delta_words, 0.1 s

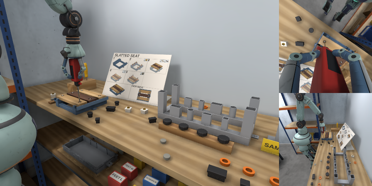R -306 165 804, -4 100 3, -80 -5 59, 38, tips 0 -24 143, 24 15 145, -27 11 145. Base. Camera 354, 0 30 95, 100 2 0

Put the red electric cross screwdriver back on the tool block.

R up 4 tipaway 0 close 15t500538474i453472455m551477453 B500500500
